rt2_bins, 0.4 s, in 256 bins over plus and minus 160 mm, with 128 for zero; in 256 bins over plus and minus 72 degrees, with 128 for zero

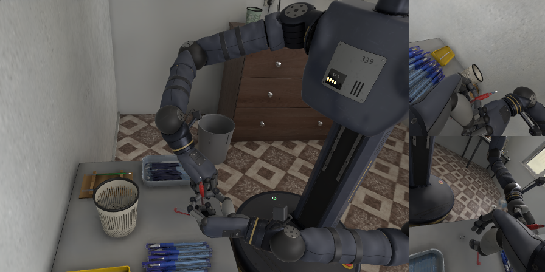R 455 -113 676, 0 0 -100, -38 93 0, 18, tips 15 30 125, 24 63 125, 6 63 125, -10 40 66, -22 39 59. L 515 -48 756, -10 -99 7, -98 11 17, 0, tips 18 -35 106, 19 -55 108, 6 -44 64, -10 -42 58, -21 -41 52. Camera 827 316 1263, -52 -63 -58, -81 58 10

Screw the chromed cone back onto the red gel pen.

0 118 122 110 128 127 128 207 128 128 128 128 128 128 128 128 128 128 128 128 128 128 128 128 128 128 128 128 128 254 128 128 128 128 128 128 128 128 128 128 128 128 128 128 128
